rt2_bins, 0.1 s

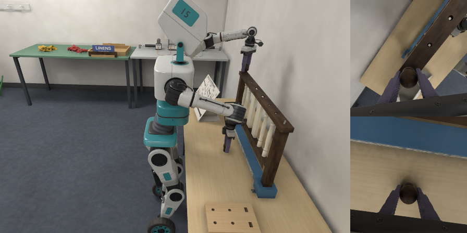R 406 -15 20, 0 0 -100, -1 -100 0, 44. L 551 343 460, 0 0 -100, -71 -70 0, 44. Base. Camera 38 -1260 958, 1 87 -49, 100 0 3

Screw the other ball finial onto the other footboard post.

0 128 128 130 128 128 128 188 128 128 128 128 128 128 188 128 128 128
